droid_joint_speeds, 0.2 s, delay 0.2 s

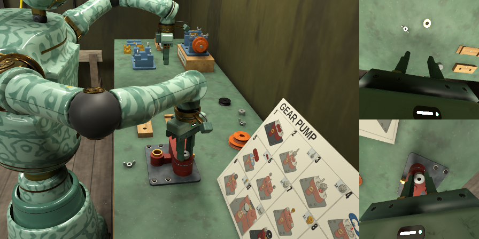R joints 111 45 -105 101 -114 98 -108, 514 -227 80, 0 0 -100, -73 -68 0, 26. L joints 139 60 -124 107 140 -103 75, 466 332 163, -1 0 -100, 4 -100 0, 46. Torso joints 272. Base. Camera 438 -941 607, 7 86 -50, 100 -5 4

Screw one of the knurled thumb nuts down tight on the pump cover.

[-0.15, 0.02, 0.21, -0.01, -0.17, 0.17, 1.97, 1.00, 0.00, 0.00, 0.00, 0.00, 0.00, 0.00, 0.00, 0.58, 0.000, 0.000, 0.000, 0.00]
